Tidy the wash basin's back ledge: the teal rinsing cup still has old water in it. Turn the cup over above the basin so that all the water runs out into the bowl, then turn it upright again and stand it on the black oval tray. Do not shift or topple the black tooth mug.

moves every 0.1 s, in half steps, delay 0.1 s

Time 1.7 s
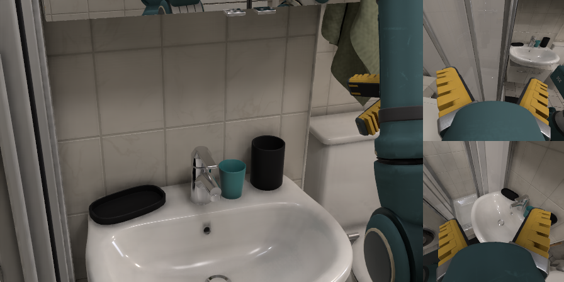C527 R561593468410540513508486599087e557518420 L477606277457518589590514541087e551531242

hold
R493512514495502493500
R480532537488506480500
R473546551483510473500
R472550553483514473500
R474550550484520474500
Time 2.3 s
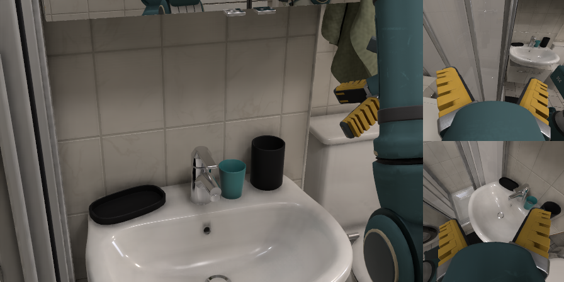C527 R558599475416552513511492599087e556519421 L477606277457518589590514541087e551531242

R476548546487526477493
R473556551490530485500
R467568559496530495493
R462578568500532500500
R462580568502534501493
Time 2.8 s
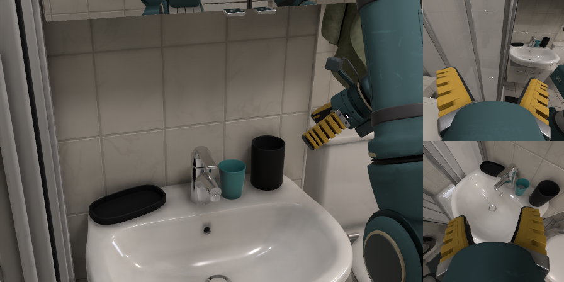C527 R549617491429566526535501594074e552523427 L477606277457518589590514541087e551531242

R462578564501534498500
R462580564501532498492
R460580563501532498500
R461582561499532497500
R460580558499526497500
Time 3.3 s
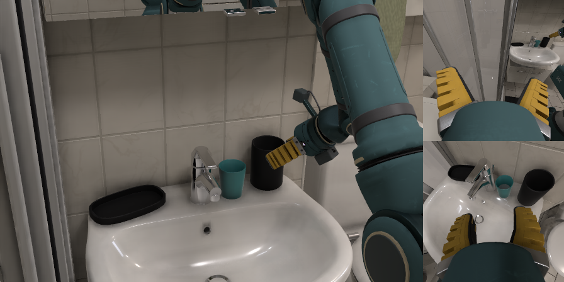C527 R538638509441567545561501579062e542537442 L477606277457518589590514541087e551531242

R461576556499518497500
R463570553499512497500
R465560545
R476540528
R490518511
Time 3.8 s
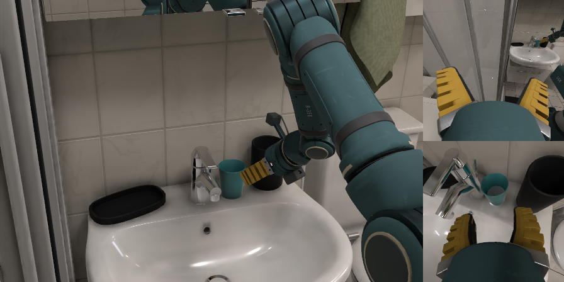C527 R528657523448568551570501571062e534554452 L477606277457518589590514541087e551531242

R499502502
hold
R500500500
R490514511500502500500
R474532527500506500500
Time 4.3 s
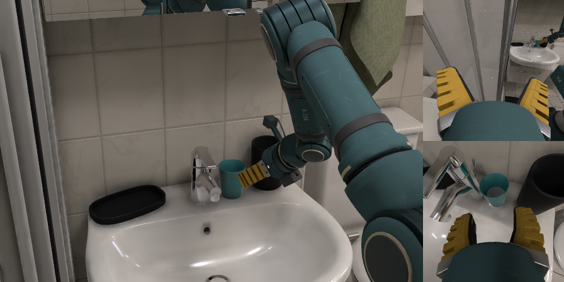C527 R527658523448568551570500571062e533556453 L477606277457518589590514541087e551531242

R463546539500508500500
R464548542500506500500
R467544537500504500500
R473538531
R478530525
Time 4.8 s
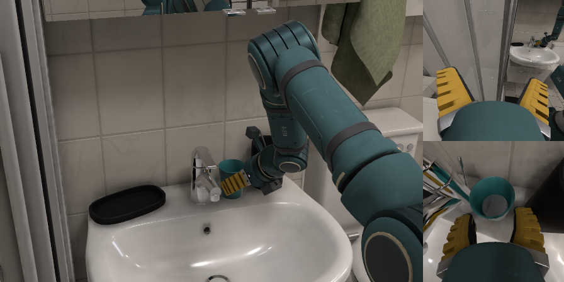C527 R518670533450568553574501568062e529569457 L477606277457518589590514541087e551531242

R483522520503500499460
R488516514502500501460
R495508506500500500460
hold
R498502499500500500460
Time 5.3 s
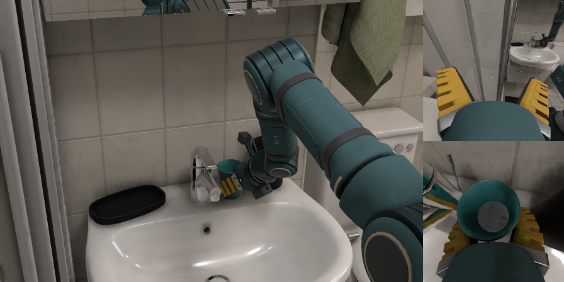C527 R515675537450568554574500568055e528576459 L477606277457518589590514541087e551531242

R500500500500500500490
R500500500500500500490
R500500500500500500490
hold
hold
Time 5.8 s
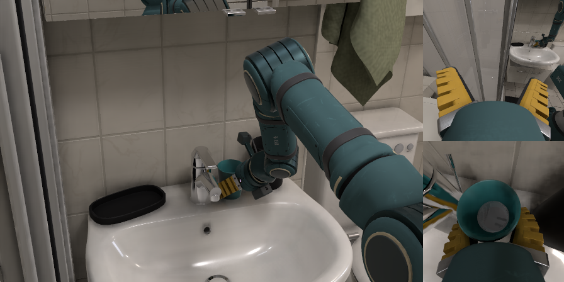C527 R515675537450568554574500568054e528576459 L477606277457518589590514541087e551531242

hold
hold
hold
hold
R508488489
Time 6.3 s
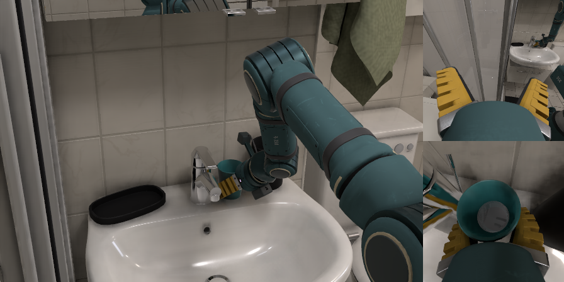C527 R515675537450568554574500568054e528576459 L477606277457518589590514541087e551531242

R517476477
R524470463
R528472451
R532478440
R532482426500498500500
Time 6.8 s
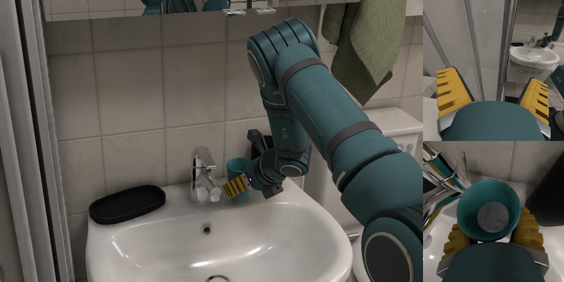C527 R520669530450568554574500568054e529567456 L477606277457518589590514541087e551531242

R525486414500490500500
R516492405500482500500
R501498403498480499500
R483502408498480499500
R463504415500480500500
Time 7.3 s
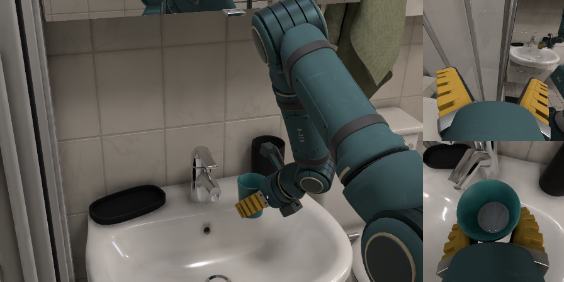C527 R525666504445568548565500576054e530557452 L477606277457518589590514541087e551531242

R453506430499482502500
R448506448499482502500
R454504467500486500500
R470502480
R490500493
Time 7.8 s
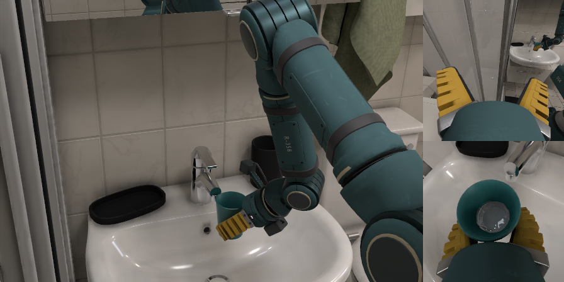C527 R514667489438568540554500584054e525555448 L477606277457518589590514541087e551531242

hold
hold
hold
hold
R500500500483516511500
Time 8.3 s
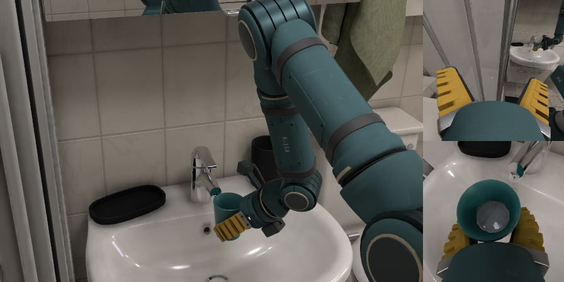C527 R512667488438568539553500585054e524554448 L477606277457518589590514541087e551531242

R498500499464534522500
R497498501453548529500
R496498500447554533500
R495500497441558535500
R495500497441558535500
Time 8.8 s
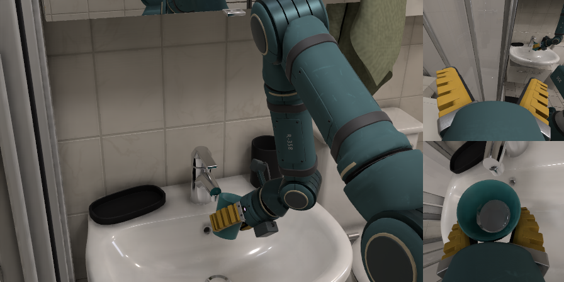C527 R512667488437568537573537557054e529553449 L477606277457518589590514541087e551531242

R492498498444556534500
R492498498447552536500
R489496499451550542500
R489492499454546548500
R489482499459542553500
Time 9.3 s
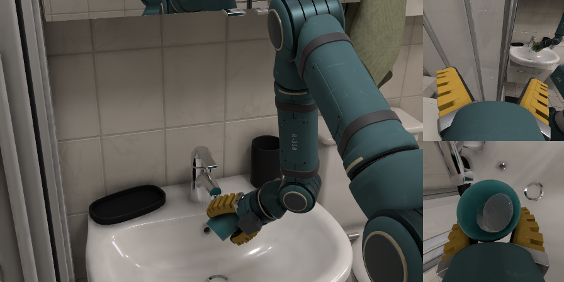C527 R509667488431563536561577482054e535553452 L477606277457518589590514541087e551532242

R490472497460536554500
R490464497459532556500
R490456497459528557500
R490452497459522556500
R492448498459518556500
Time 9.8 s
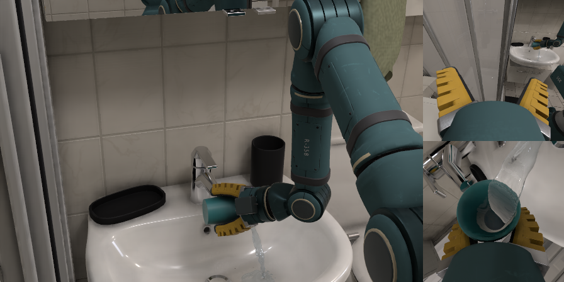C527 R506658487417538540506579438054e543555456 L477606277457518589590514541087e551532242

R492446498462512555500
R490448497466508552500
R492450498467504550500
R494454499469500547500
R494460499476498542500
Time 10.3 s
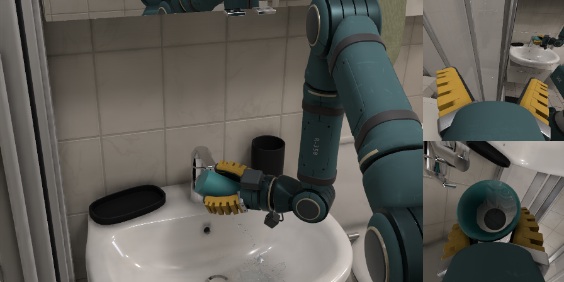C527 R504644486409512540470549418054e550555457 L477606277457518589590514541087e551532242

R494466499480496537500
R497476501485494533500
R498484499490494527500
R500492500496498516500
hold
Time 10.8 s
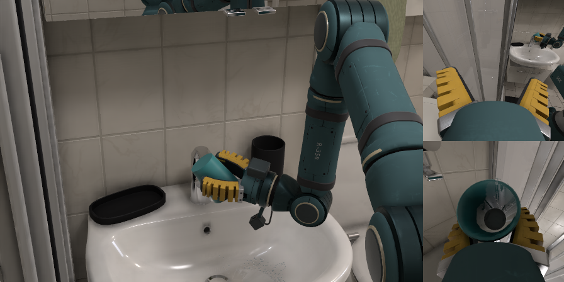C527 R503636486408488536462522410054e554558459 L477606277457518589590514541087e551532242

R500500500
hold
hold
hold
hold
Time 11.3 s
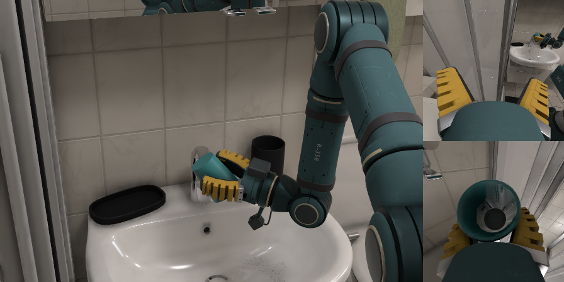C527 R503636486408486537461521410054e554559459 L477606277457518589590514541087e551531242

R498502499503504490500
R496506500508506477500
R493510501512508468500
R491512500517508464500
R488514501523506460500
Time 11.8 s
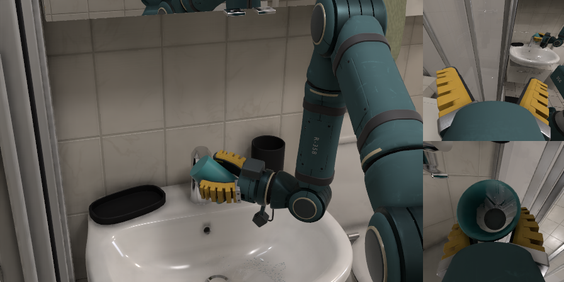C527 R502638486409499540462534414054e552555457 L477606277457518589590514541087e551531242

R487518500527504453500
R484520501531500451500
R484522501531496449500
R481522501533492445500
R481520501537488443500
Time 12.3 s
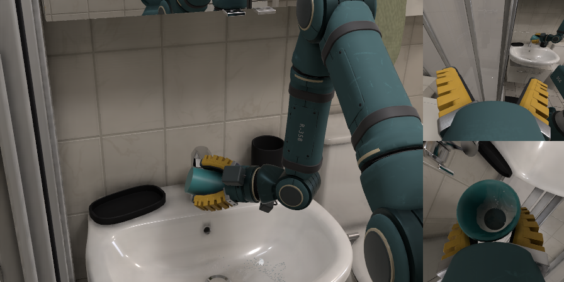C527 R498643487415527544485569429054e545547451 L477606277457518589590514541087e551531242

R479520500538482441500
R478520500538478441500
R477516501538474441500
R478512502535468442500
R478506502537462443500
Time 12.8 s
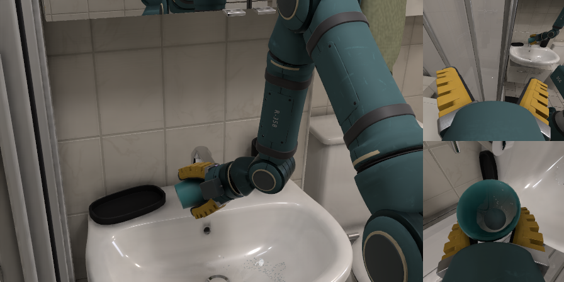C527 R492648487429555543541583462054e537541444 L477606277457518589590514541087e551531242

R479504500538460445500
R479502500544456451500
R482500500547450457500
R484500501553446460500
R486500501554446461500
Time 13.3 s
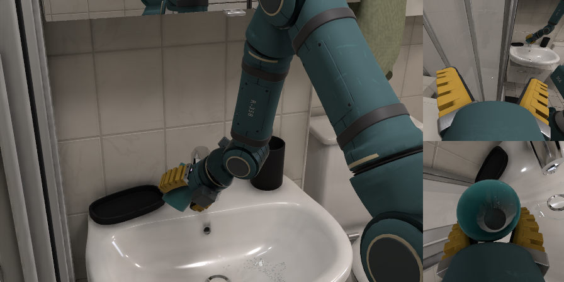C527 R487649487440568542579558519054e530538437 L477606277457518589590514541087e551531242

R487500500554446461500
R488500501553446460500
R493500501546452463500
R497500501536462469500
R500500500523478483500
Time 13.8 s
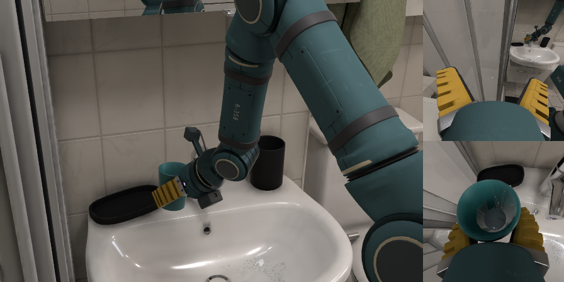C527 R484649487443568546568508573054e522538433 L477606277457518589590514541087e551531242

hold
hold
hold
R477506526e495514513
R452514556500502500500e483532523
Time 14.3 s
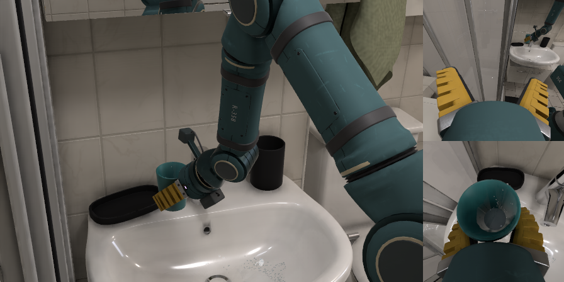C527 R483649488443568547564500577054e520538432 L477606277457518589590514541087e551531242

R440522570500504500500e475546525
R437524573500504500500
R439526574500504500500
R439528574
R445534566
